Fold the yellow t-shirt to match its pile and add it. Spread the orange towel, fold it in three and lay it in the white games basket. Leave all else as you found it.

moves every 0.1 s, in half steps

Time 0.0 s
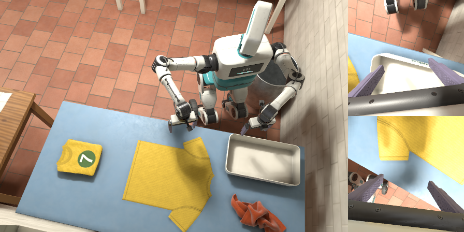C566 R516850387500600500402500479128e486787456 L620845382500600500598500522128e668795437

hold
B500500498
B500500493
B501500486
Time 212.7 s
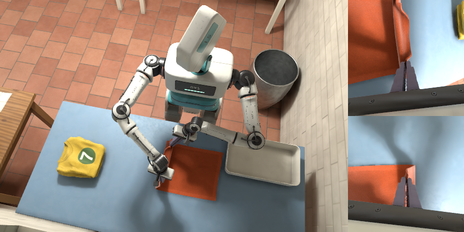C566 R489859314500599486408505538005e440776379 L502857365454588488412455514004e604799353

R533510493498526500500 L539512492518478500500
R531514493498526498500e529502487 L537516491516478499500
R531516493496524500500e527504488 L537520493516478499500
R529518493496524500500e529508489 L533522495516478499500
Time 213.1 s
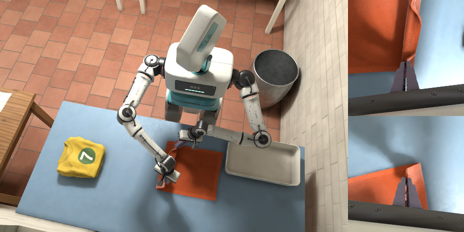C566 R496862312497599484417506555005e447776376 L510861364456589492411455493004e613801355

R525522494496526500500e529508489 L531524495516478499500
R522522496496526500500 L527524494516478499500
R520522496498526500500 L525524494516478499500
R516524495498524500500 L522526496516478497500
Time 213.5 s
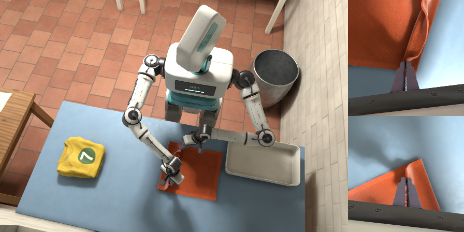C566 R500867311495598484427507568005e453779374 L515866363457590495413457475004e619804358

R514526495496524500500 L518528496516478497500
R512524497496526500500 L514528495514478497500
R510522497496524500500 L512528499514480497500
R508522499498516502500 L508524499510486497500
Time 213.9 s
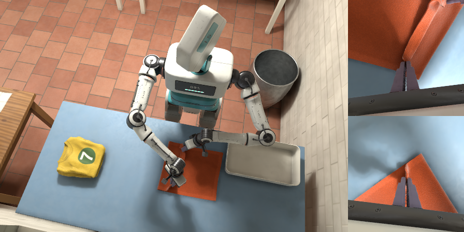C566 R503873311491598482442509581005e458782373 L519873362459591499419463455004e622808361

R504518500 L504520498506494497500
R502510500500502502500 L502512500
hold
hold
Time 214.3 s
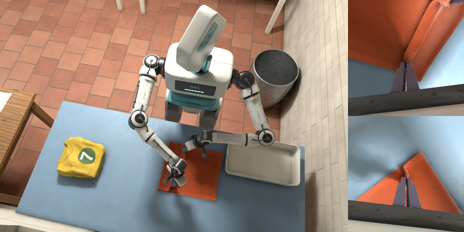C566 R504875311490598482443509582005e460784372 L519875362460592500419465454004e621809361

hold
L500500500500500498500
R500500498500500498500 L502500500498500496500
R502502498502500498500 L502502500495500491500
R504502498502502496500 L504502500491500487500
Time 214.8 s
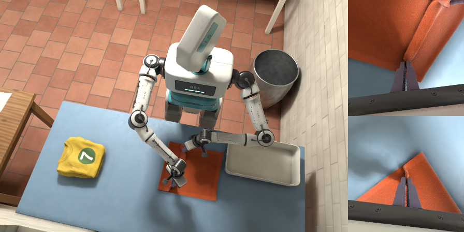C566 R504875310490598483443509582005e460784372 L520875362462593499418466454004e620809360

R506502499502500496500 L504502500490500483500
R506502499502500496500 L506502501490500481500
R506502497502500496500 L506502501490500479500
R506500497503500494500 L506502501490500479500e453486482
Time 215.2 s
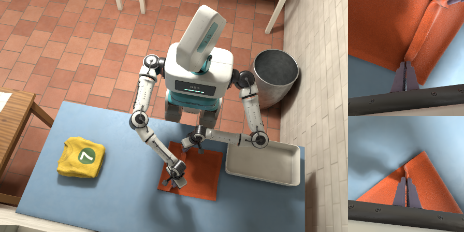C566 R505875310493599485443509582005e461785372 L521875362476597491413475457004e611807357

R506500499503500494500 L506500501488500481500
R504502496502502496500 L506500501488500481500
R506502497502502496500 L506502501492500481500
R506502499502500496500 L504502500494500483500
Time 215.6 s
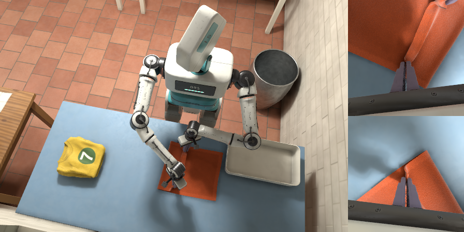C566 R507875310497599487444509582005e462786372 L522875362490598483411484458004e601805354

L504502500495500489500
R502500500502500498517 L502500500497500494518
L502500500
R500500498500500500500
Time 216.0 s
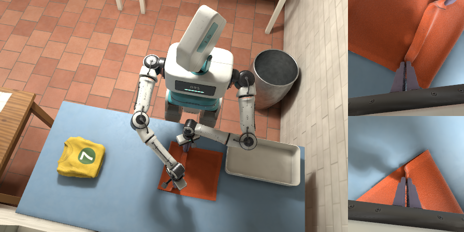C566 R507875310498599489444508582005e462787372 L522875362496598480410488459004e597805354

hold
hold
hold
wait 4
R502502500 L502500500
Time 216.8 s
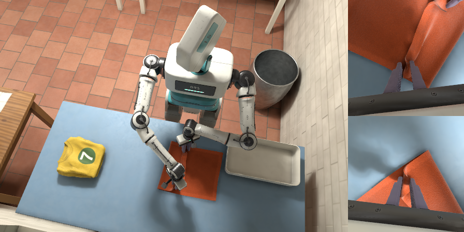C566 R507875309498599488444509582022e462787372 L523875362496598480410488459022e597805354

R512502497496500498500 L512502501
R523504492494500495500 L522504504
R527502490495500493500e508498499 L528504505
R529500491495500493500 L530502503500500500497
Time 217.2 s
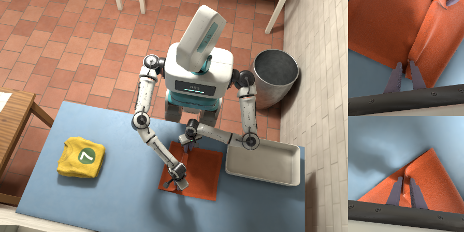C566 R511876308501599485444513582022e463787372 L527876363496598480410488459022e601805354

R529500489495500491500 L530500505
R529502489495498489500 L528500505
R527500490497498490500 L528500505
R529500491499500490500 L528500505
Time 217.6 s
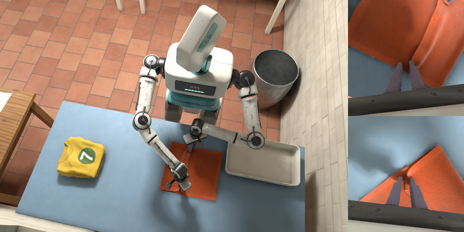C566 R517876306508598482444519581022e465789372 L533876364496598480410488459019e608805355

R531498491499500490500 L528500503
R527496490499498488500 L530498503
R527496488501498488500 L528496505500500500503
R525496490503500488503 L526494504
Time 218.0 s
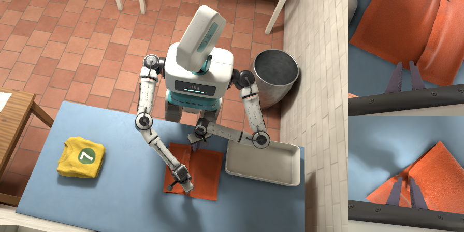C566 R523875303516597482446524580022e467791372 L539875365495598480410487459019e614804356

R518490496503498492500 L520492502
R504482498500496500506 L514486497502504498507
R498466500498492504500 L516474495504508496500e516472495
R494454503495488506503 L525464492506510497504
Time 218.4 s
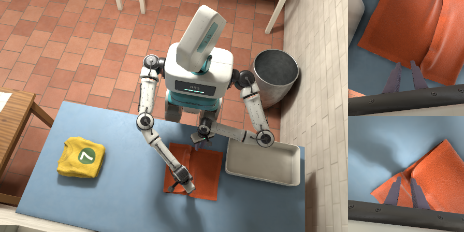C566 R526872303519597484444524579028e468789372 L543873365496598481409489461026e618801357

R487450505497484506500e478462500 L531458489508512497500
R483454508499480508500 L535456487509516495500
R481458514499478510500 L536458481509520495500
R476462520499476510504 L536460477506520497504
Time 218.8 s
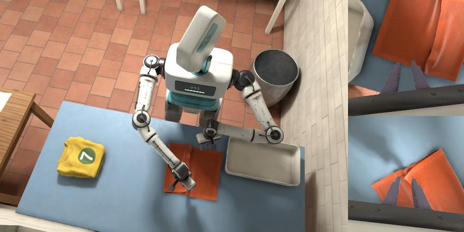C566 R522861305515598484431522569031e463782372 L551863361497599488404494472030e627793358

R468466523499474510500 L535462471506520497500
R463468527499476510500 L533464465506522497500
R459470530501476508500 L532466459506522497500
R453474536501474508503 L532468455506522497504
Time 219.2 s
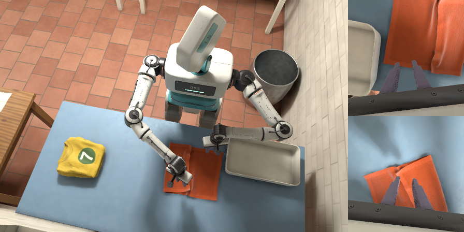C566 R514853311511598486418517555035e455777373 L558854354498600493401497488034e635786362

R446478541499474510500e444474519 L533470451506522497500
R444482543499476510500e446474521 L529472446506520497500
R446488541501478508500e450478523 L527478448506518499500
R450496540501482508500e456488522 L524484454504516498500
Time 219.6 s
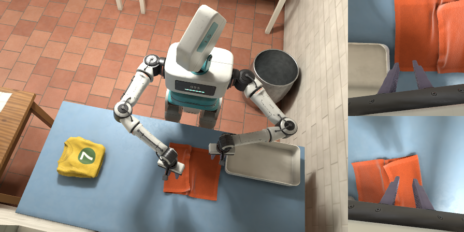C566 R504850319507599486409512540038e442771378 L564849344499600498400499502038e638783363

R463496529501488506500 L517488465502512498500
R478498518502492504500 L510494479500508498500
R491500507 L503498488
hold
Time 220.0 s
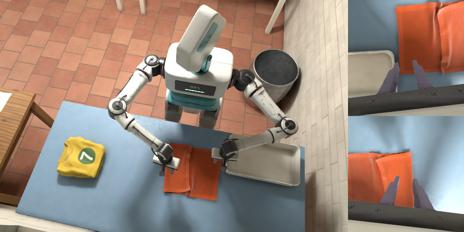C566 R497849324505599487405509532038e437770381 L568847337499600500401499510038e638782363

L500500500
R500500500
R500500502500500500503
R505500507498496500500 L501500494500502500500
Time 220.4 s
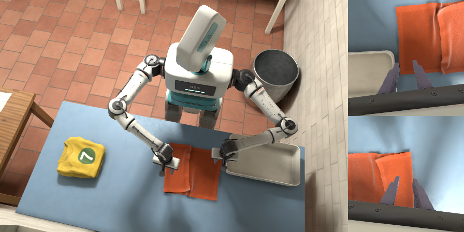C566 R497849324505599487406508532038e437770381 L567847337500600500400500510038e638782363

R513500511496494500500 L501500488500506500503
R526500522494488497500 L500502480500512500500
R539500532490482497500 L499502470500516500500
R550502541488476499500 L498502462498518500500
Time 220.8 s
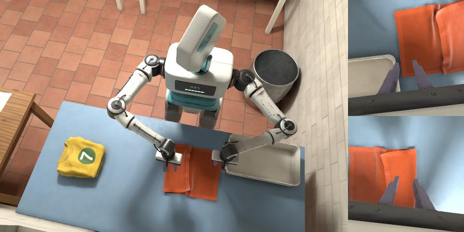C566 R502849329507598483403511522041e436770382 L567847333500600500402500518041e637782362

R556502543486474499500 L498504458498520502500
R560504544486474497503e506496497 L498506456498522502500
R562504542486472497500e513496493 L496506457498524502500
R565504538486472499500e517500490 L494508459498524500500
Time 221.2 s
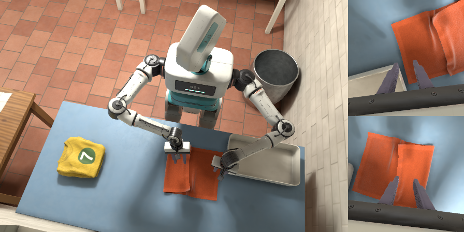C566 R515850339513596474401514501041e437770381 L567848323499600499406499534041e634782360

R565506536486474499504e525502486 L494510459498522500503
R563508532486474499500e530504485 L494510459498522502500
R564508528486476499500e534506483 L494510461498522502500
R566510528486480499500e540506482 L493512463498522500500
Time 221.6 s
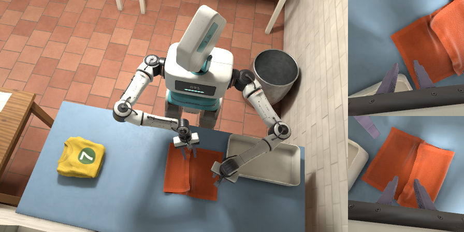C566 R528851345519593467402513482045e444770377 L566850316498600499412499548043e629783358

R566512526486482501500 L491514463498522500500
R568516522486482501500 L491514463498522502500
R568520520486482501500 L489518465498522502500
R570522521486482501500 L487526467498524500500
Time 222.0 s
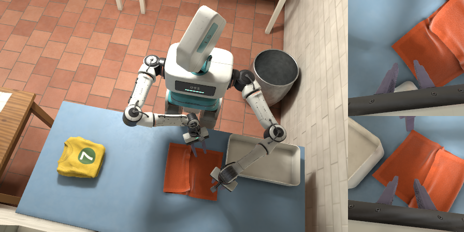C566 R544855351524588460407509465045e457774373 L564854307497600498423499564044e624785355

R571524519486482501500 L485530468498524500500
R573526517486482501500e569522488 L483534470498522502500
R573528513486482501500 L483538470496522502500
R567528510486484501500 L482536474496520500500
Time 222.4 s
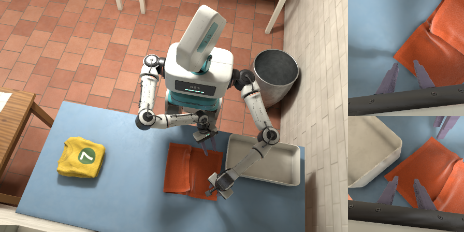C566 R559860355528585455411505454045e472779371 L560860301496600498434499575044e617787353

R557524509488486501500 L484532478498516500500
R540516506492490499500e536510501 L487522485498512500500
R524510502496494500500 L493514491498508500500
R512504501 L496506496
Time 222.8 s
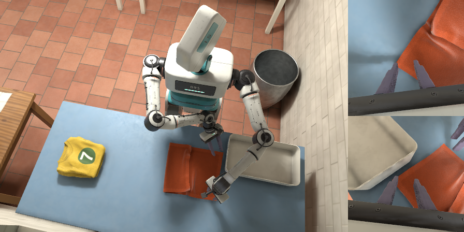C566 R570864356532581451416500446045e481782371 L557866296496600497444500583044e612790352

hold
hold
hold
R500502498 L500504500
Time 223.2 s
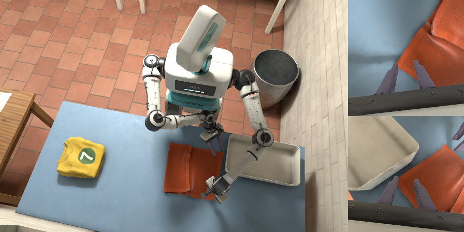C566 R571865356532581451416500445045e481782371 L557867296496600497444501583044e611790352

R500508496 L500508500
R502516496 L500516500
R505522494 L500522500500500502500
R505528492 L500526500
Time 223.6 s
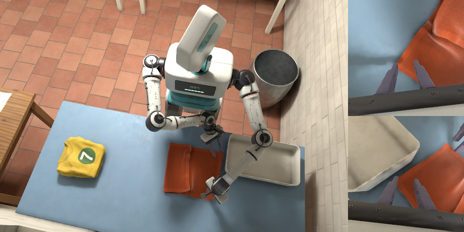C566 R571868355532581451416500445045e482785371 L557870296496600497444500583044e611792352

R507532493 L502528500
R507530493 L500528500
R505526494e504528504 L500526500
R504518496498500500500e498528504 L500516500
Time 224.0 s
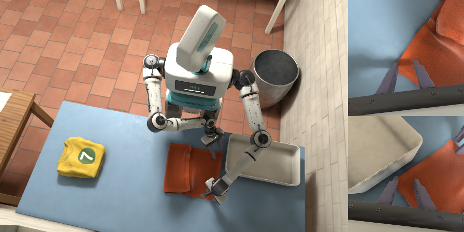C566 R572875354532581451416500445045e483790372 L557876296496600497444500583044e610794353

R502510498e496524504 L500510500
Re496512502
hold
R500500500
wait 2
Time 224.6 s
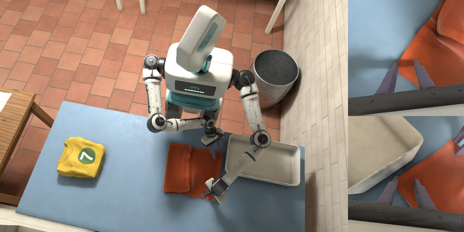C566 R573876354532581450416500445045e483793373 L557877296496600497444500583044e610795353

R502502498 L500504500
R502504498 L500506500
R502506498 L500508500
R502506496 L500508500
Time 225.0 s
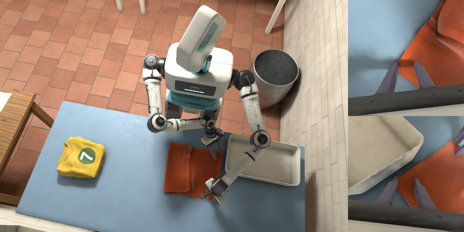C566 R573876353532581450416500445045e483794373 L557878296495600497444500583044e610796353

R502506496 L500508500
R502504498 L500508500
R502504498
R502506496 L500506500
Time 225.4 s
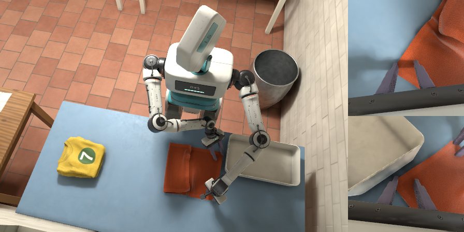C566 R573877353532581450416500445045e484794373 L557879296495600497444500583044e610796353

R500506496 L498508500
R500506496
L500508500
R500506496502500500495 L500508500502500502495
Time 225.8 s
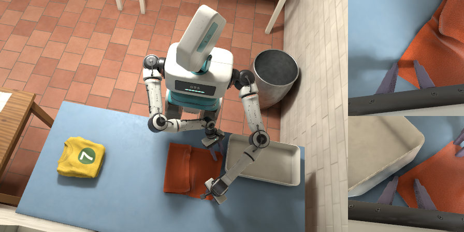C566 R574878352532580450416500445045e484795373 L557880296496600497444500583044e609796353

R498506496 L498510502
R497506494500500500490 L496510504500500500490
R493506493 L495510506
R493508493500500502490 L495510508502500500494
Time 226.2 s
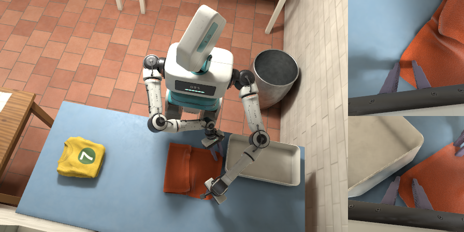C566 R573878351533580450416500445035e483795373 L557880296496600496444501583034e609797353

R493508493 L495510510
R493508493502500500493 L495510508502500500494
R491508493 L495510508
R490508495502502502495 L495510508502500500495
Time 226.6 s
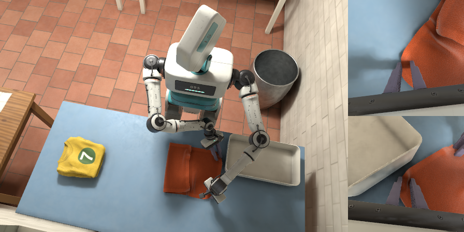C566 R573878351533580451417500445023e482795373 L556880297496600497444500583023e609797353

R491510493 L495510510
R493510493502500502495 L495510510500500502494
R491510493 L495510510
R491510493500502500493 L497510508502500500494
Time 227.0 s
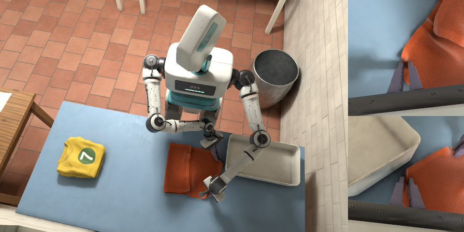C566 R572878350533581451417500444013e481794373 L555880299495600496443501582013e610797353

R489510493500502500493 L497510508502500500494
R490510495 L497510508502500500500
R491510493 L497510508
R491512493 L497510508
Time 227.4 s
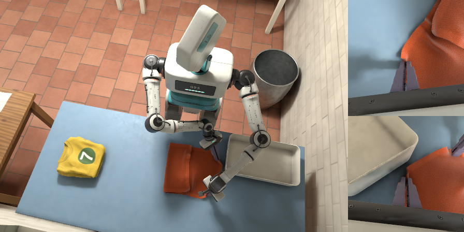C566 R571878349534580450417501445006e480794373 L554879300495600496443500582005e610797353

R490510495502502502490 L497510506
R492510495
R494512495
hold
hold
R494510497
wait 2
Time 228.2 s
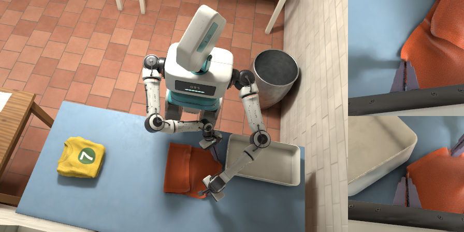C566 R571878349533580450417501445005e480794373 L554879300495600496443500582005e610797353

R492500497502500504500 L498502504
R490490497 L496492504
R490478499502502502500 L494482503502498498495
R488468503502506498500 L490474501502496500500
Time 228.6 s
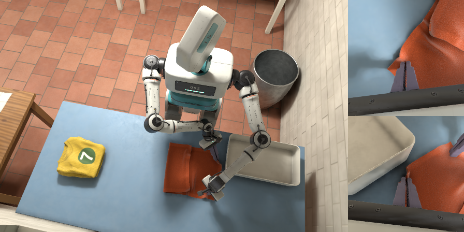C566 R569876349532581451416500445004e479792372 L553878300496600497443500582004e610796353

R484466503505512492500 L486470503502488500500
R482466504507518489500e474486498 L484470503502478500500
R480472502507518493500e480486498 L484476503500480500500
R490486503 L492488501500490500500
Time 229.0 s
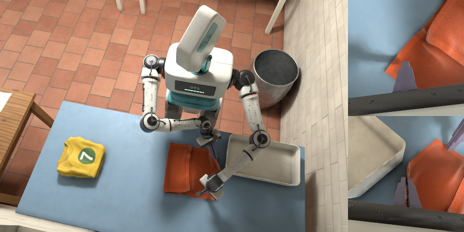C566 R565868350531581451411507455004e474789372 L550871301496600498433499575000e609793352

hold
hold
R500500500 L500500500
L502500500500500500540
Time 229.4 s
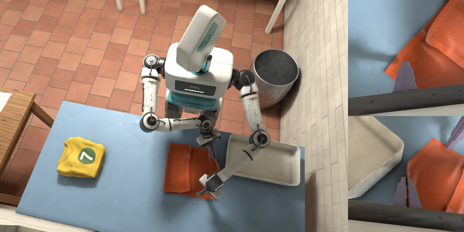C566 R565868350530582451411507456004e474789372 L550871301496600498432499574000e608793352

L506500499500502500540
L514502495500504500540
L521502494500508500540
L525502492498510500540
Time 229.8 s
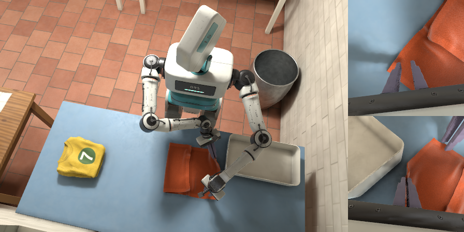C566 R565868350530582451411507456004e474789372 L553871300496600498436499577038e610793352

L527502492498510500525
L525504494500512500500
L516504495500512500500
L511506495498508500500
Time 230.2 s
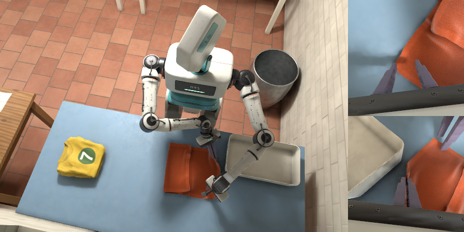C566 R565868350530582451411507456004e474789372 L558872299495600497442500582052e613793353

L506512499498504500500
L502518500500502500500
L500522500
L498520500
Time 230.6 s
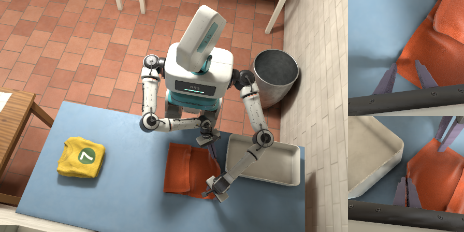C566 R565868350530582451411507456004e474789372 L558876298495600497444500583052e613794353

L500514500
L500508500
hold
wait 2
L500500500
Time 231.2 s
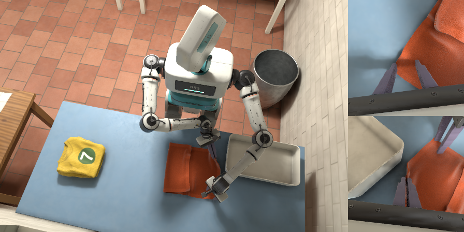C566 R565868350530582451411507456004e474789372 L558877298495600497443500583052e613795353

L500504500
L500506500
L500506500
L500506500
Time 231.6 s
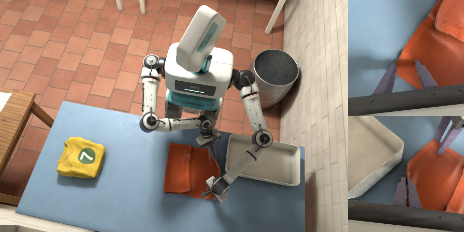C566 R565868350530582451411507456004e474789372 L558878298495600497443500582052e613796354

L500508500
L500508500
L500508500
L500510500
